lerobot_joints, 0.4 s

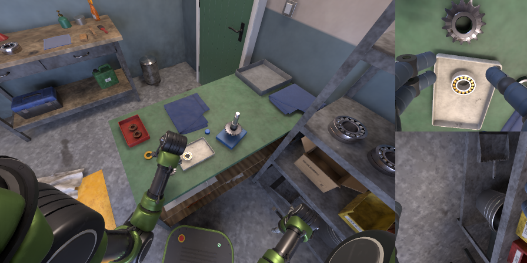R joints 41 -20 105 0 -100 0, 288 -399 722, 32 -27 -91, 68 -60 42, 126, tips 0 -75 146, 12 74 147, -12 74 147. L joints -15 -4 126 -32 -96 -134, 443 183 936, 0 -1 -100, 75 67 0, 53, tips 0 35 145, 12 -34 146, -12 -34 147. Torso joints 646. Base. Camera 104 11 1642, 58 9 -81, 15 -99 0
{"right_j1.pos": 41.0, "right_j2.pos": -20.4, "right_j3.pos": 105.2, "right_j4.pos": 0.4, "right_j5.pos": -99.7, "right_j6.pos": 0.1, "right_grip.pos": 100, "right_thumb_x.pos": 0.0, "right_thumb_y.pos": -74.9, "right_thumb_z.pos": 145.6, "right_index_x.pos": 11.5, "right_index_y.pos": 73.7, "right_index_z.pos": 146.7, "right_middle_x.pos": -11.5, "right_middle_y.pos": 73.7, "right_middle_z.pos": 146.7, "left_j1.pos": -15.1, "left_j2.pos": -4.3, "left_j3.pos": 126.2, "left_j4.pos": -32.4, "left_j5.pos": -96.1, "left_j6.pos": -134.1, "left_grip.pos": 42, "left_thumb_x.pos": 0.0, "left_thumb_y.pos": 35.4, "left_thumb_z.pos": 145.2, "left_index_x.pos": 11.5, "left_index_y.pos": -34.1, "left_index_z.pos": 146.4, "left_middle_x.pos": -11.5, "left_middle_y.pos": -34.3, "left_middle_z.pos": 146.9, "t1.pos": 645.6, "forward.pos": 0.0, "left.pos": 0.0, "turn_left.pos": 0.0}

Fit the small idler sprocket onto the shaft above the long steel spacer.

{"right_j1.pos": 40.9, "right_j2.pos": -20.3, "right_j3.pos": 105.2, "right_j4.pos": 0.4, "right_j5.pos": -99.7, "right_j6.pos": 0.1, "right_grip.pos": 100, "right_thumb_x.pos": 0.0, "right_thumb_y.pos": -74.8, "right_thumb_z.pos": 145.6, "right_index_x.pos": 11.5, "right_index_y.pos": 73.6, "right_index_z.pos": 146.7, "right_middle_x.pos": -11.5, "right_middle_y.pos": 73.6, "right_middle_z.pos": 146.7, "left_j1.pos": -11.7, "left_j2.pos": -11.8, "left_j3.pos": 123.5, "left_j4.pos": -31.9, "left_j5.pos": -86.7, "left_j6.pos": -130.4, "left_grip.pos": 42, "left_thumb_x.pos": 0.0, "left_thumb_y.pos": 34.8, "left_thumb_z.pos": 145.1, "left_index_x.pos": 11.5, "left_index_y.pos": -34.0, "left_index_z.pos": 146.3, "left_middle_x.pos": -11.5, "left_middle_y.pos": -34.5, "left_middle_z.pos": 146.9, "t1.pos": 645.6, "forward.pos": 0.1, "left.pos": 0.0, "turn_left.pos": 0.0}
